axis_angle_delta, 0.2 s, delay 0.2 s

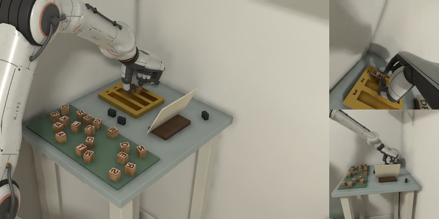R 776 112 25, 9 12 -99, 98 -19 6, 7, tips 25 47 154, 25 86 157, 9 64 89, -15 61 79, -31 60 72. Camera -270 -539 769, 74 38 -55, 49 -87 6

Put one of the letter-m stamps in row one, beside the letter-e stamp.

position: 0.0 0.0 0.0; gripper: 0.8; thumb: 0.0 -0.1 0.0; index: 0.0 0.1 0.0; middle: 0.0 0.0 0.0; ring: 0.0 0.0 -0.1; little: 0.1 0.0 0.0
